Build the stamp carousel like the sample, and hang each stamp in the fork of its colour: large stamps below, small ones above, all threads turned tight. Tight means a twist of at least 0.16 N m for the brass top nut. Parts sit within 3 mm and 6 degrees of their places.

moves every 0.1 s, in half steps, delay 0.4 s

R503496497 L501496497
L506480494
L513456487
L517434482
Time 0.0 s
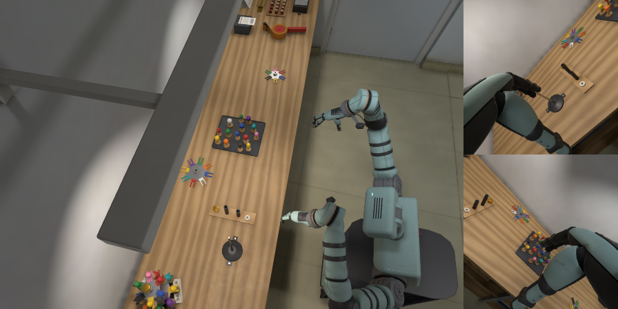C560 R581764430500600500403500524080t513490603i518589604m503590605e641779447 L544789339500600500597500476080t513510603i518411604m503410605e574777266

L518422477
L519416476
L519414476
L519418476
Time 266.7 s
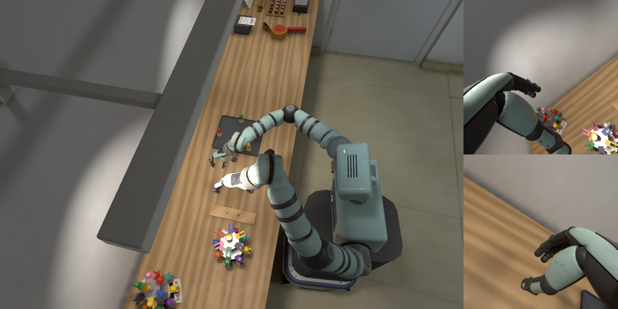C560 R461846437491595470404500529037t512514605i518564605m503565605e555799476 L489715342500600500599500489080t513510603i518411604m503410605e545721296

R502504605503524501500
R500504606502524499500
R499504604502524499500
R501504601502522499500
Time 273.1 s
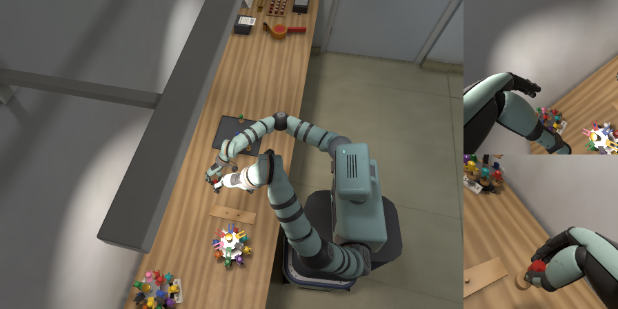C560 R461828395509596473404501470014t513525604i518550605m503553605e538795459 L489715342500600500599500489080t513510603i518411604m503410605e545721296

R503478396498472501500
R503478398501472502500
R504480399501476502500
R504480406498480501500
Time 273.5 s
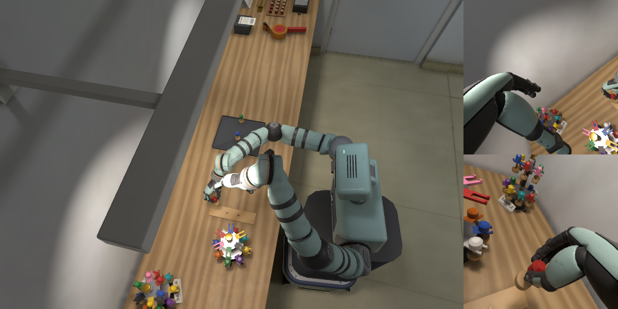C560 R461825375515596475413501451014t513525604i518550605m503553605e531794447 L489715342500600500599500489080t513510603i518411604m503410605e545721296

R503484423498484501500
R504488444501488502500
R504492473501494502500
R503494495
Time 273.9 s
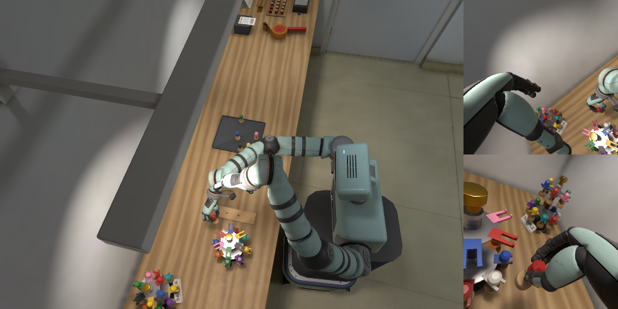C560 R461821352520596479424501435014t513525604i518550605m503553605e525792427 L489715342500600500599500489080t513510603i518411604m503410605e545721296

R503496503
hold
hold
R509494501501500508500
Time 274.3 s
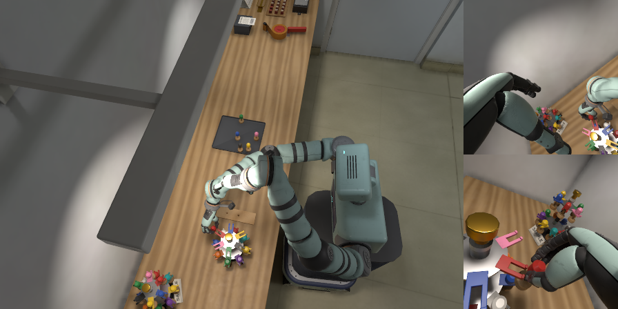C560 R461819342521596480429501429014t513525604i518550605m503553605e524790413 L489715341500600500599500489080t513510603i518411604m503410605e545721296

R516494499501500516500e501500534
R521494495
R525496492499500504500
R521498489
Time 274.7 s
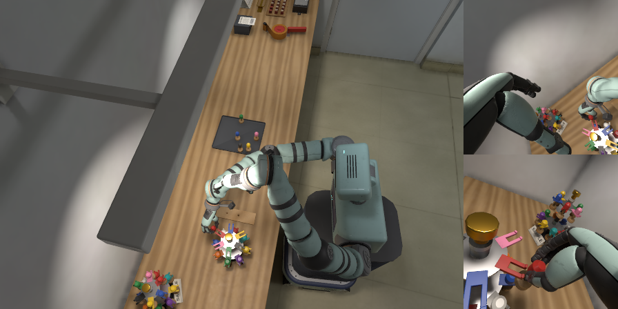C560 R462819342520596480429500429014t513525604i518550605m503553605e524790413 L489715342500600500599500489080t513510603i518411604m503410605e545721296

R519498487
R516500490
R513504494
R509504497
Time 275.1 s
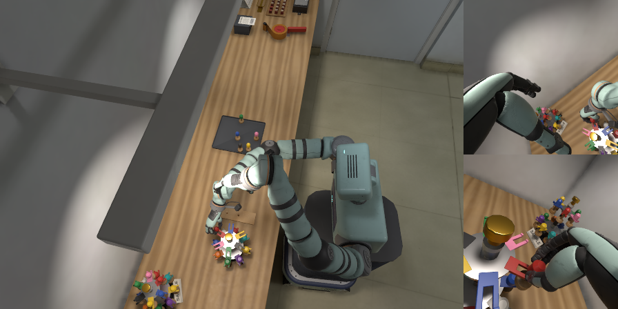C560 R465819341513597481429495429014t513525604i518550605m503553605e525790419 L489715342500600500599500489080t513510603i518411604m503410605e545721296

R504502501
R503500501
hold
hold
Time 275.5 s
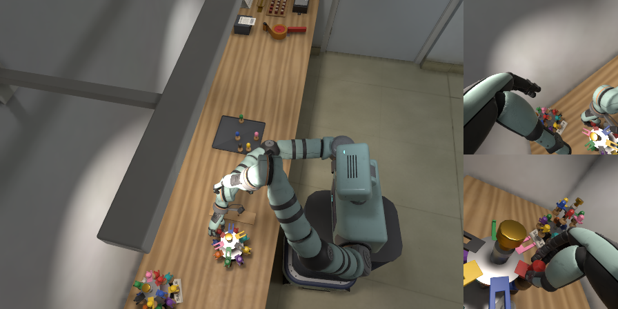C560 R468820338513597481429495429014t513525604i518550605m503553605e525790420 L489715341500600500599500489080t513510603i518411604m503410605e545721296

hold
hold
hold
R504498505
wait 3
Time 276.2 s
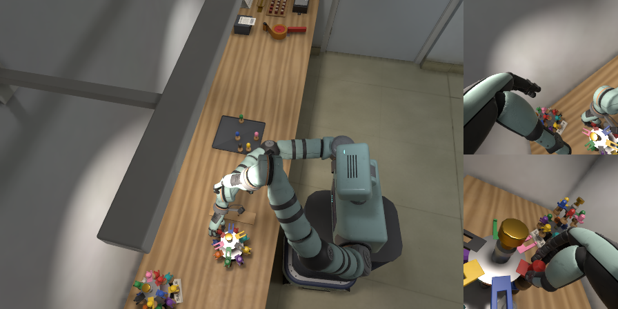C560 R468820338513597480429495429014t513525604i518550605m503553605e525791420 L489715341500600500599500489080t513510603i518411604m503410605e545721296

R504496501
hold
R504496501t500509498m500495498
hold
hold
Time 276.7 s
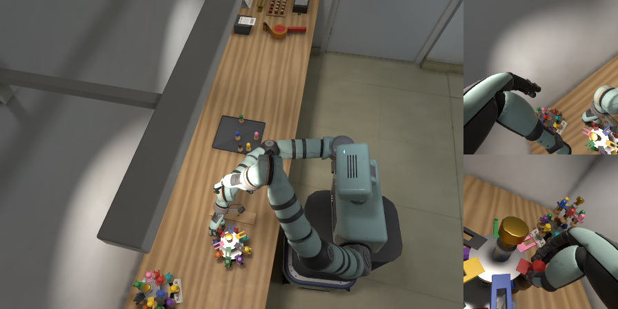C560 R468821339513597480429495429014t513525604i518550605m503553605e525791420 L489715341500600500599500489080t513510603i518411604m503410605e545721296

Rt500507498i499496499m500496499
R502496499500502500500t500502500i500499500m500499500
Rt500499500i500501500m500501500
Rt500499500i500501500m500501500
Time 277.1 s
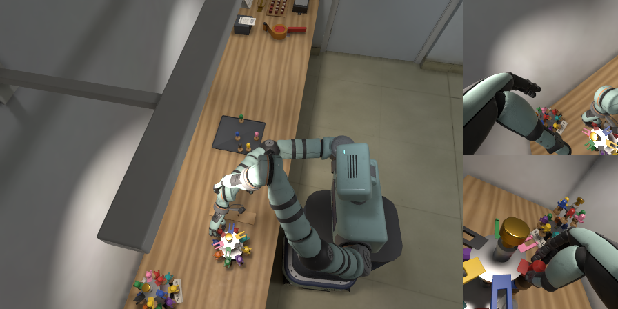C560 R468821339513597480429495429014t513525604i518550605m503553605e525791421 L489715341500600500599500489080t513510603i518411604m503410605e545721296

Rt500498500i500502500m500502500
Rt500498500i500503500m500503500
Rt500495500i500507500m500506500
R501494504i500508500m500506500
